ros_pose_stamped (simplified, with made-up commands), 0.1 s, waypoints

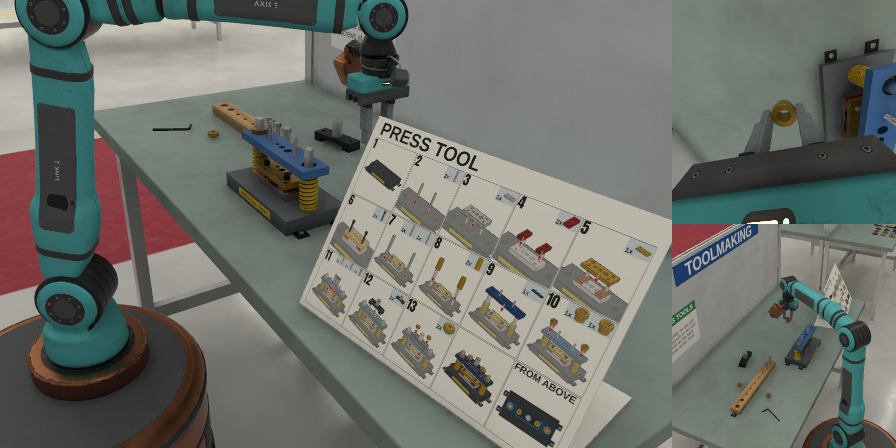R 399 -528 1013, 1 0 -100, -92 39 -1, 32. Base. Camera -567 -1053 1418, 74 47 -48, 54 -84 3
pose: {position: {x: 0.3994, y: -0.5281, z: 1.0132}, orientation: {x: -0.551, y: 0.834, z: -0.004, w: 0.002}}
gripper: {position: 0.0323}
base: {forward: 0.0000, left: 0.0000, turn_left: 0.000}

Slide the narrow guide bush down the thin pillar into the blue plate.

pose: {position: {x: 0.2853, y: -0.4776, z: 1.0590}, orientation: {x: -0.553, y: 0.833, z: 0.004, w: -0.001}}
gripper: {position: 0.0228}
base: {forward: 0.0000, left: -0.0001, turn_left: 0.000}
